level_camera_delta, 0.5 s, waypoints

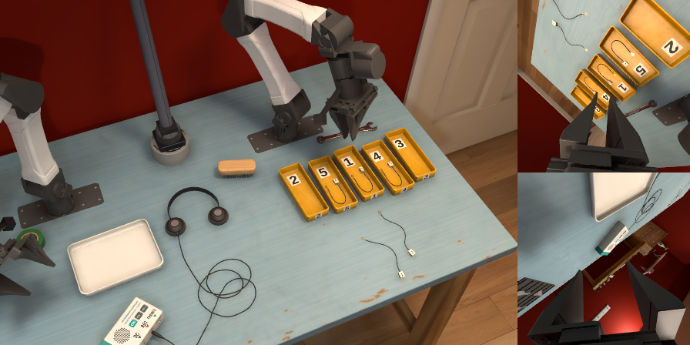R -443 1074 607, 75 57 -35, 66 -53 53, 75. L 209 1033 957, 32 93 -19, -70 37 61, 21. Camera 1189, 0 77 63, 100 0 0

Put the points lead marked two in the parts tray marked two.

L493521487521554465500
